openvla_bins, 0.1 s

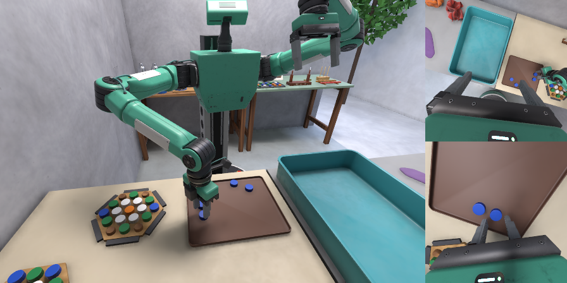R -35 213 614, 1 87 50, 67 37 -65, 39. L 289 -216 540, 14 98 14, -96 16 -22, 110. Base. Camera 1313, -1 -87 -50

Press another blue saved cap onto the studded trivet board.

128 128 128 128 128 128 91 128 128 128 128 128 128 255 128 128 128
